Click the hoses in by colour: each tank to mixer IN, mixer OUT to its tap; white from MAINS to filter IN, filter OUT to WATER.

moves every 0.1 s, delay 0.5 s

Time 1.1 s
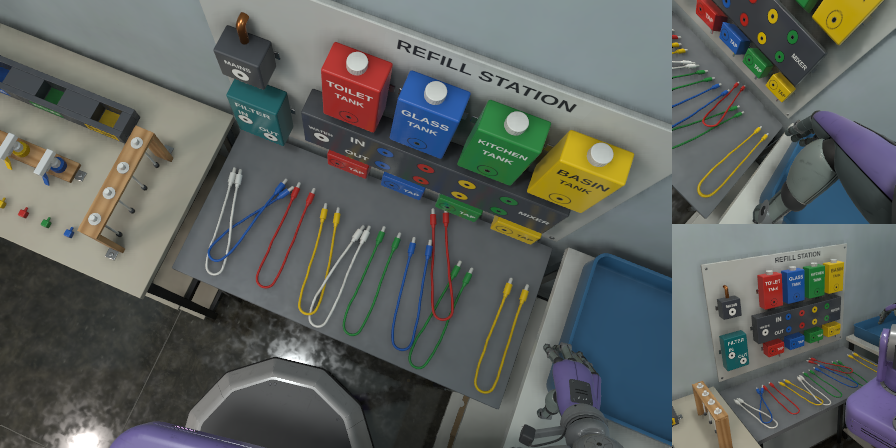C576 R591762243500600500523500597093t515490622i521603619m504605623r487605619l472601598e563712211

hold
Rm500499500
Ri498500500m500485501r500493502l500498501
Ri496500500m500461494r500464501l501481507
Ri495500500m501442477r501442485l504457503
Rm502448466r503439464l509440482
Rm502470470r504461461l509451468
Ri499500500m501489483r503483472l507474470
Rm501497493l503492483
Rr500499494
R497502504500502501500t500504500i500497501l501499497
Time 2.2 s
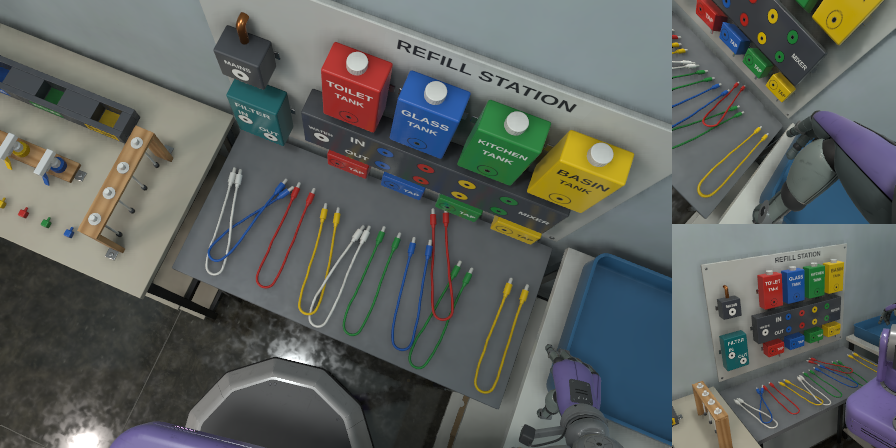C576 R591762243500600500523500597071t515490622i517603619m505548605r488548608l475559602e563712211

R494505510500505502500t500508500i500494502r500500498l501500499
R488512522500511503500t500510500i500491503
R482518534500518505500t500510499i499490502
R475524544500523506500t500510496i499490497
R472526549500525507500t500511489i500490492
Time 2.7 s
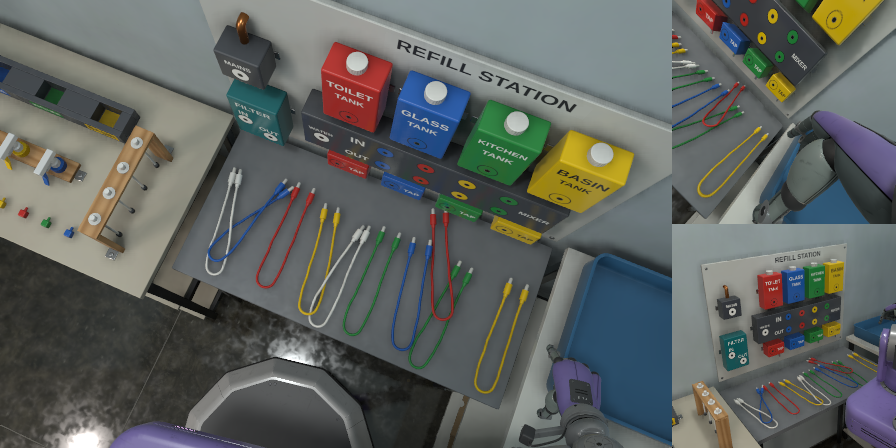C576 R590762243499600500523500597064t515491622i516603619m506536587r491532579l481532571e563712211

R471527550501526506500t500510487i500490486
R470529550501527506500t501510489i501490487
R469529549502526505500t501509492i501490491
R469529548502525505500t502510495i502490496
R468528546502524504500t501510497i501491499
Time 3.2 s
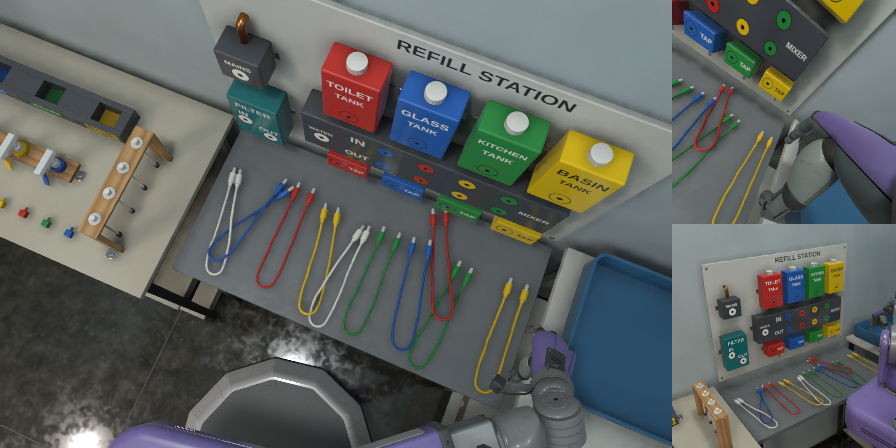C576 R581772260490600501552504586039t515508618i515587618m506536587r491532578l482532571e551720226

R465528544502524504500t501508499i501495500
R463527540503524503500t500503499i501495500
R461527538504524503500t500501500
R460527535505523503500t500501500
R458527533505522504500t500502500
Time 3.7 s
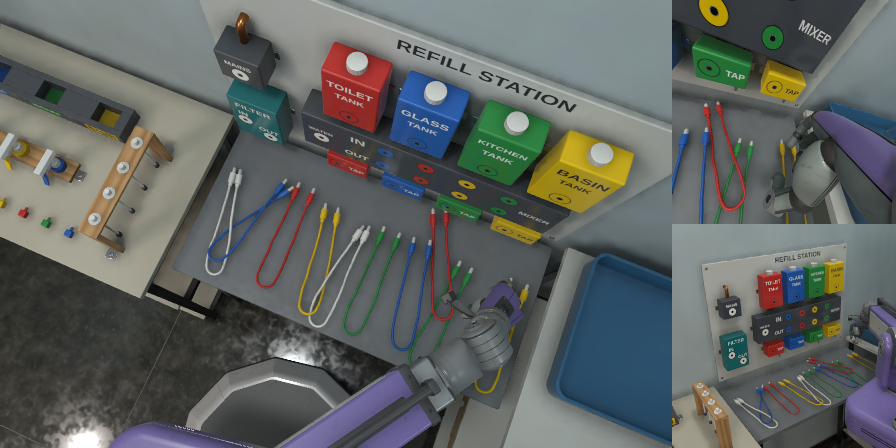C576 R565787286483598509583509555016t517523605i517572605m507536587r491532578l482532571e532731248

R456527531506523504500t500501499i500497499l501500500
R457527530506523504500t500505498i501492497m500499496r500499496l501499497
R462527526505521503500t500500499i500499500m499500500r500500499l501500500
R470526520504516502500t500500501i499502501m500500501l500500501
R481521512503510501500t500499501r500500501
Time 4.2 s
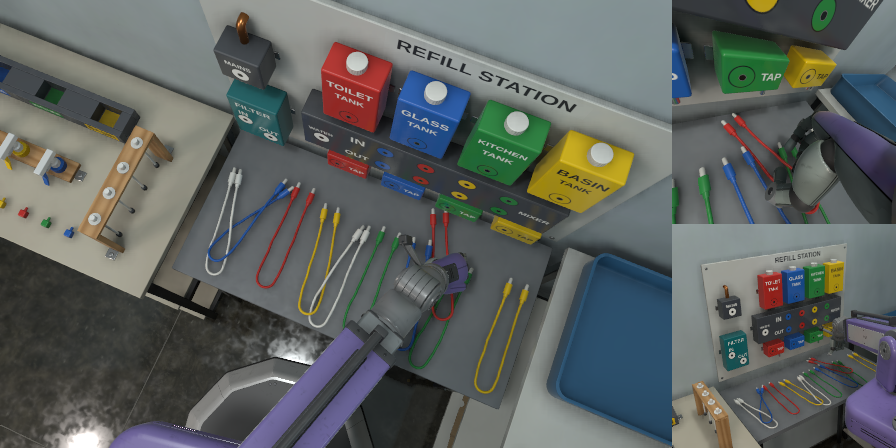C576 R545801305484596522597512519009t517528604i518567605m507536587r491532578l482532571e512743266

R491515505502505501500
R498508501i500501500
hold
hold
hold
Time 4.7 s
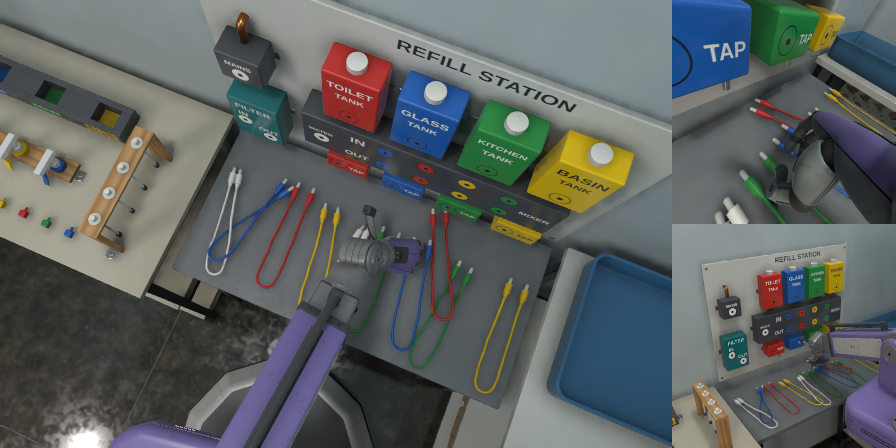C576 R529814317489594533598515489007t517529604i518565605m506536587r491532578l482532570e496754279

hold
hold
R500498499
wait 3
R503504500499501500500
R506509499498501501500
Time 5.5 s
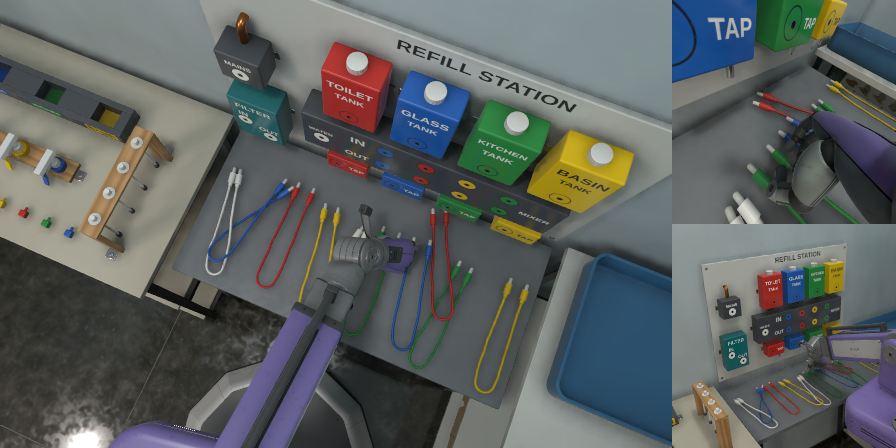C576 R528816318489593534598516488007t517529604i518566605m507536587r491531578l482532571e495756279

R507515500498501501500
R505518500498501501500
R503516500
R501511499
hold
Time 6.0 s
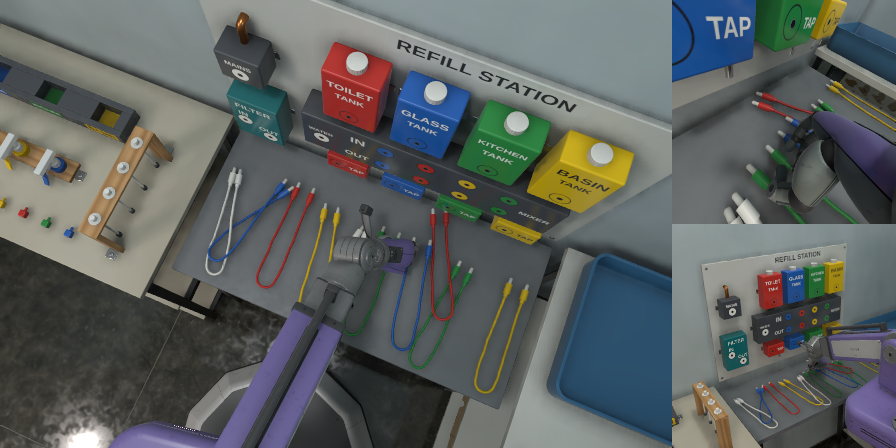C576 R529817317489594533598516487007t517529604i518566605m507536587r491531578l482532571e496757280

Ri499503502
Ri498504502
Ri498505503m499501501
hold
Ri498506503
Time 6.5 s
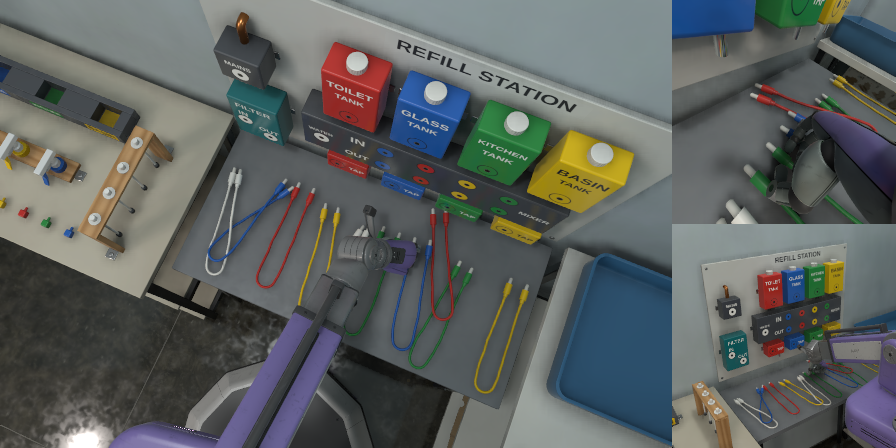C576 R530823317490595531598515486005t517529604i519564603m507536586r491531578l482532571e497762282

Ri499503502
Rt500504500i500496500
Rt500505500
Ri500496500
Ri501495499
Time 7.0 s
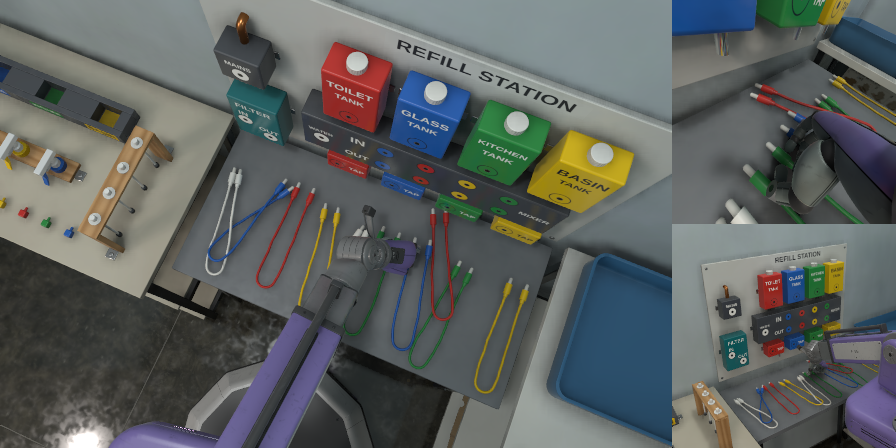C576 R530823317490595531598515486007t517529604i518566605m506536587r491531578l482532571e497762282

Rt501503500
Rt501501499i501498499
Rt502513493i503488493m501499497r500499497l501500498
Rt503524485i505480484m501498496r500499496l502499496
Rt504528481i503476479m501498496r500499496
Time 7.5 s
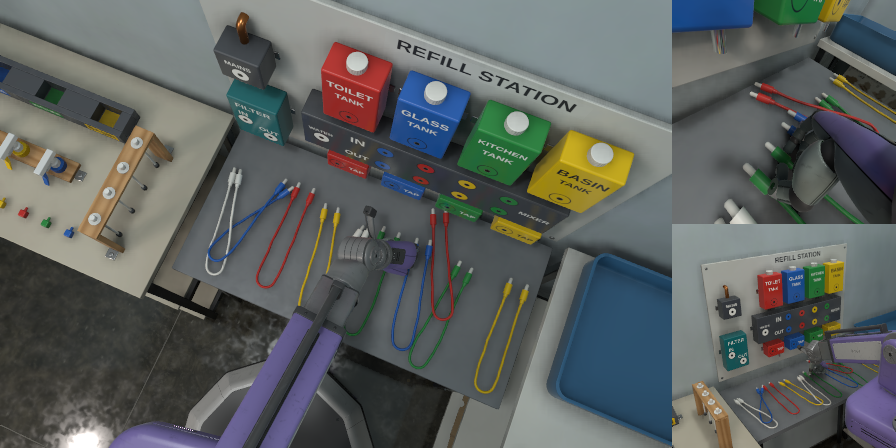C576 R530823317489594531598516486001t517532604i519561604m506536587r491531578l482532571e498762282

Rt505528480i499479481m500498496r500499496l502500496
R500498499i504478481m500498496r500499496l502500496
R500494499m500498496r500499496
R504483499500500498500m500499496r500499496l501499496
R509471498500500496500t506527478m500499496r500499496l500499496
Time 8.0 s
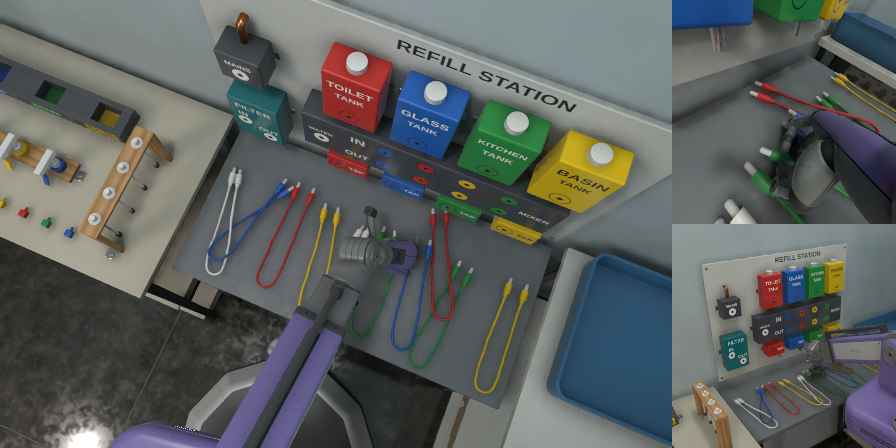C576 R530824317488594531598517486000t515534604i521556602m507535584r492531575l482531567e498762282

R516459496499501493500i506477479m500499496r500499496
R523453494498502491500m500499496r500499496l500500498
R528448493499503492500m500499496r500499496l501501498
R530447492500504494500
R531446491500505496500m500500497r500500497l500501499
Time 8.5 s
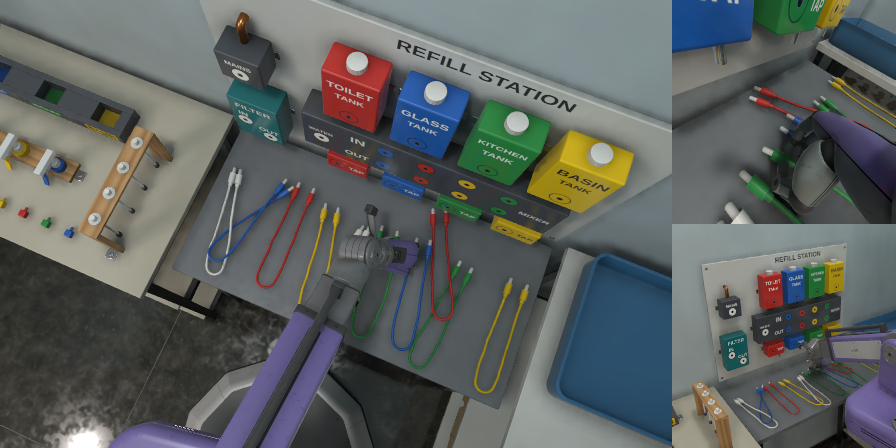C576 R532817317491595531598514486000t516536605i519557603m507533578r492529570l483530561e498757281

R531446492501505498500
R532445492502506502500
R531445491503506506500m500501498r500501498
R529448491505506512500
R525453491507506517500
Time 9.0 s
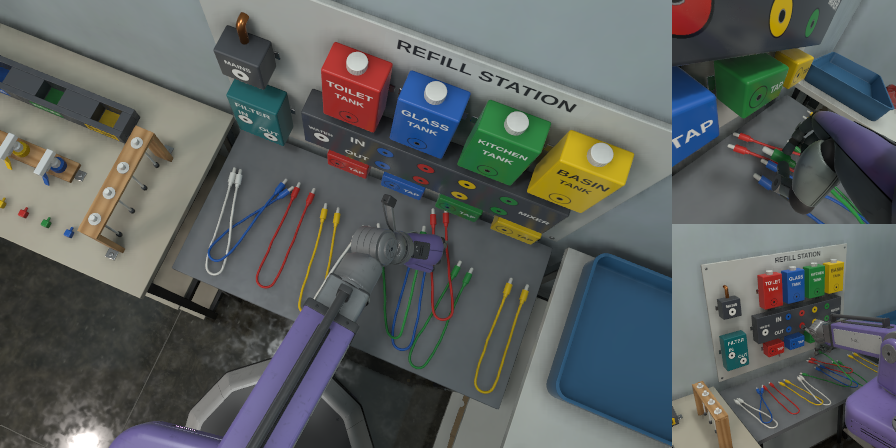C576 R546792314503596529598503480000t516536605i519557603m507531572r492528566l483531557e504739279

R521460493509506522500
R516470495510506525500
R512477496511505527500
R509483496512505528500
R507486496512504528500
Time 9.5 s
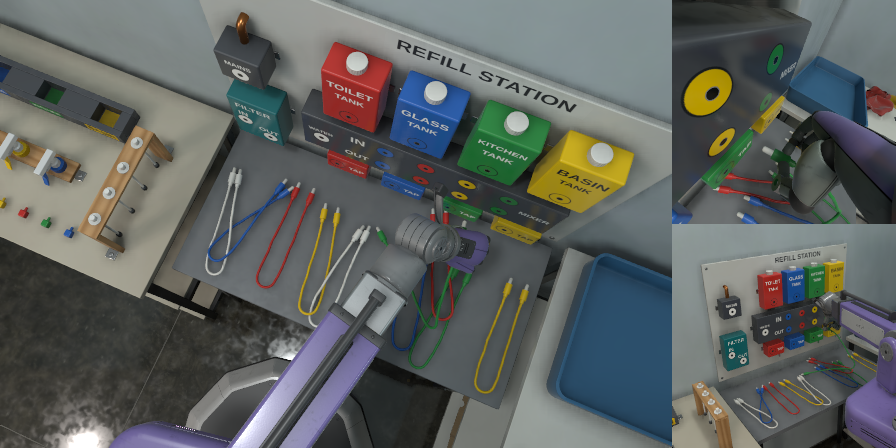C576 R560766310492593536594519471000t516536605i519557603m507532570r492529564l483531557e521715276

R506488497512504529500
R505489498512503529500
R503490498513502529500
R503491498512502528500
R503491499512501527500
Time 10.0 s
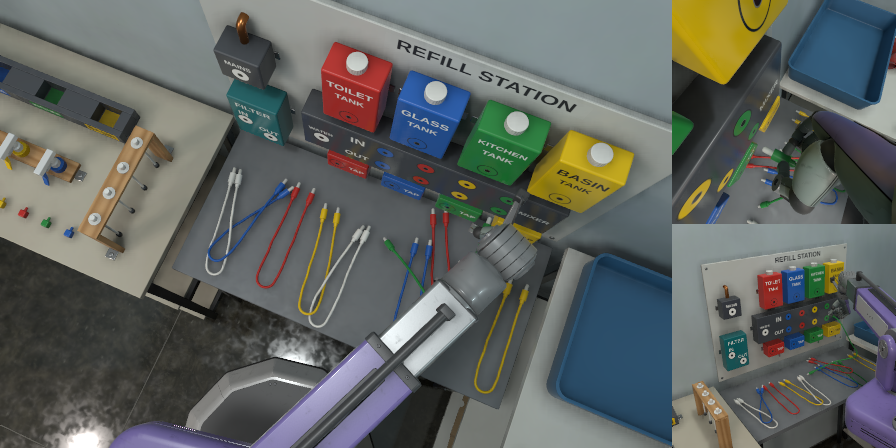C576 R564754308457572555571564471000t516536605i519557603m507532570r492529564l483531557e545703270

R505493503510500522500
R506496508507500516500
R506499510503500509500
R504499510501500504500
R502499506
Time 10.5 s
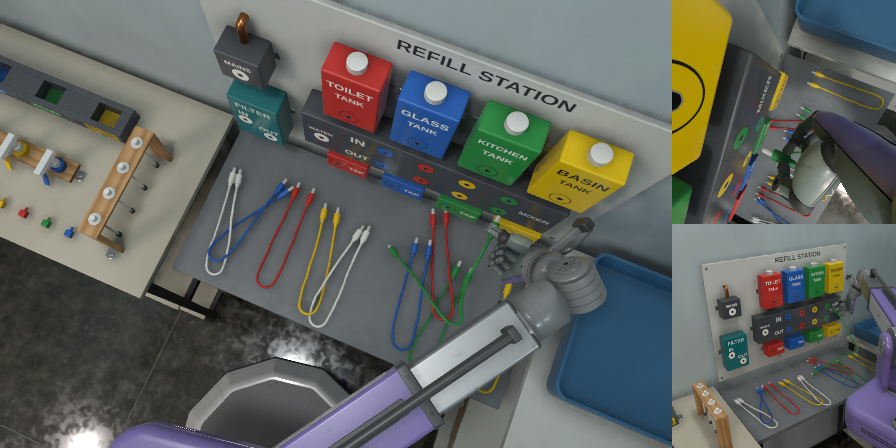C576 R566747308434531568531594487000t515536605i519557603m507532570r492529564l483531557e566707262

R500500503
hold
hold
hold
hold
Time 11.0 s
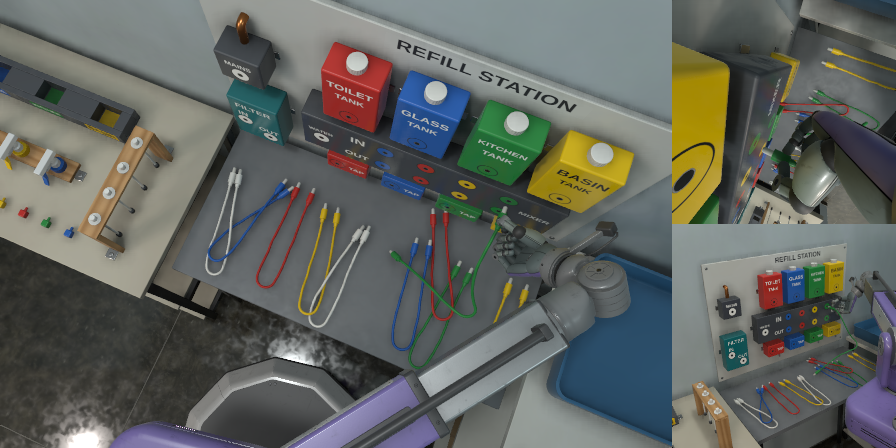C576 R568745312430516570516598493000t515536605i519557603m507532570r492529564l483531557e574710264

hold
hold
R499499499
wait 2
R499499500
hold
R500499501
R502500502
R504501504
R505501506500501500500
